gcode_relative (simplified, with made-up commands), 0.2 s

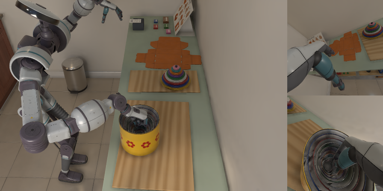R 679 -349 137, 1 0 -100, 100 6 1, 0, tips 20 48 154, 26 62 154, 9 54 86. L 404 555 370, 0 0 -100, -92 -38 0, 119, tips 21 14 152, 30 -130 154, 6 -130 154. Base. Camera 796 -1473 1373, -6 75 -66, 100 6 -2

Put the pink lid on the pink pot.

T1 G91 G1 X0.4 Y0.0 Z29.0
T1 M100 (thumb) -1.4 -5.7 1.4
T1 M100 (index) -1.2 5.2 2.0
T1 M100 (middle) 0.0 0.0 4.2
